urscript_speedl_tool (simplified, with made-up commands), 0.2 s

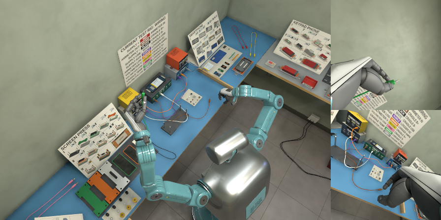R 375 1251 859, -3 100 -2, -60 0 80, 11, tips 15 28 124, 15 65 125, 7 44 74. L -100 735 519, 40 -34 85, 91 0 -42, 1, tips 16 -35 124, 16 -56 126, 7 -45 62. Base. Camera 1474, -1 85 53, 100 1 0

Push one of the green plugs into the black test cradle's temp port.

right: speedl(in_tool([0.000, 0.000, 0.000, 0.00, 0.00, 0.00]), a=5)
right: rq_move(225)
right: set_thumb([0.000, 0.000, 0.000])
right: set_index([0.000, 0.000, 0.000])
right: set_middle([0.000, 0.000, 0.000])
left: speedl(in_tool([0.000, 0.000, 0.000, 0.00, 0.00, 0.00]), a=5)
left: rq_move(255)
left: set_thumb([0.000, 0.000, 0.000])
left: set_index([0.000, 0.000, 0.000])
left: set_middle([0.000, 0.000, 0.000])
set_base([0.000, 0.000, 0.00])
